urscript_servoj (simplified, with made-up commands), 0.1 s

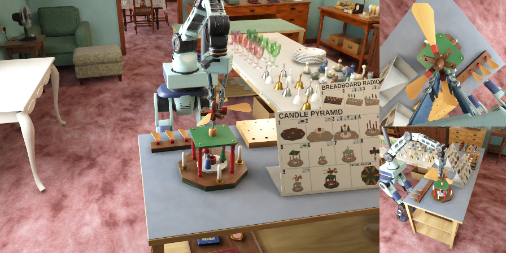R joints -17 45 -29 60 20 79 21, 647 20 281, 0 -1 -100, -50 -87 1, 20. Torso joints 358. Base. Camera 1824 -276 794, -88 14 -45, 17 99 -2
servoj([-0.2960, 0.7885, -0.5127, 1.0530, 0.3502, 1.3779, 0.3736])
rq_move(218)
set_torso([0.358])
set_base([0.000, 0.000, 0.0000])

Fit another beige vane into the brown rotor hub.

servoj([-0.2944, 0.7849, -0.5130, 1.0428, 0.3484, 1.3906, 0.3756])
rq_move(203)
set_base([0.000, 0.000, 0.0001])
